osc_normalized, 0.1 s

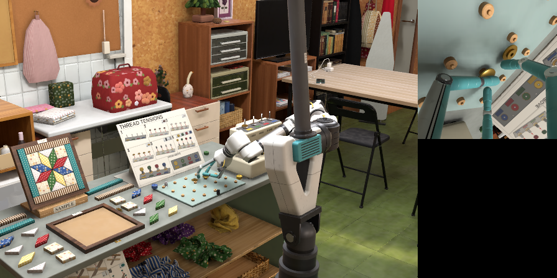R 662 -191 780, 65 3 -76, 75 13 65, 39, tips 0 15 190, 27 15 199, -27 16 200. Base. Camera -893 1388 1717, 66 -68 -32, -71 -70 1

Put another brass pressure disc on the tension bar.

[-0.018, -0.003, -0.006, 0.021, -0.038, 0.014, 0.56, 0.000, 0.000, 0.000, 0.000, 0.000, 0.000, 0.000, 0.000, 0.000, 0.000, 0.000, 0.000]
